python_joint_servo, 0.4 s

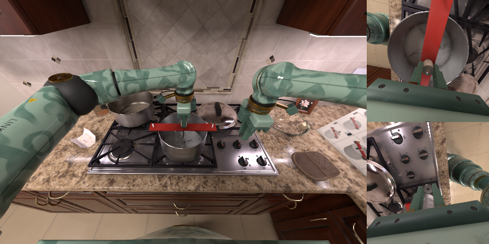R joints 103 52 -100 117 127 -103 6, 400 -222 244, 1 0 -100, -100 -1 -1, 22. L joints 94 7 -94 73 125 -105 8, 490 -2 217, 0 0 -100, 100 -2 0, 25. Torso joints 465. Base. Head 0 45. Camera 111 1 595, 71 0 -71, 0 -100 0
right.servo_j([1.798, 0.907, -1.739, 2.037, 2.224, -1.804, 0.106])
right.gripper.move(0.022)
left.servo_j([1.639, 0.118, -1.644, 1.280, 2.190, -1.829, 0.143])
left.gripper.move(0.025)
torso.move(0.465)
base.move(0.000, 0.000, 0.000)
head.move(0.001, 0.785)

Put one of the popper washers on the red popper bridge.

right.servo_j([1.798, 0.904, -1.739, 2.034, 2.225, -1.804, 0.105])
right.gripper.move(0.000)
left.servo_j([1.629, 0.128, -1.640, 1.271, 2.181, -1.824, 0.123])
left.gripper.move(0.000)
